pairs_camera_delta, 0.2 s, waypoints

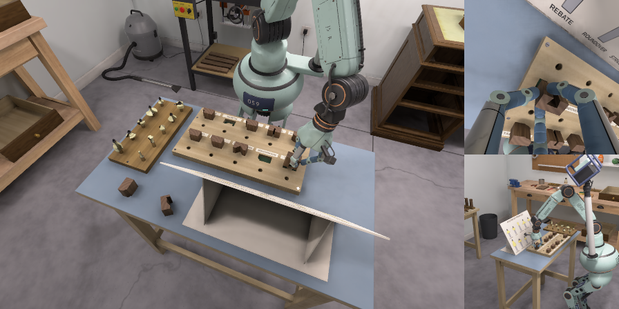R 206 18 700, -18 63 75, -91 -39 11, 19, tips 0 -12 144, 18 7 146, -19 8 146. Base. Camera 612, -1 -61 -79

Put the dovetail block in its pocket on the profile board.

position x=+0 y=+3 z=+4 rotation rx=+0.1 ry=-0.7 rz=+0.4 grip=-15 thumb thumb_x=+0 thumb_y=-1 thumb_z=+0 index index_x=-8 index_y=-1 index_z=-3 middle middle_x=+8 middle_y=-1 middle_z=-3 | base forward=+0 left=+0 turn_left=+0.0
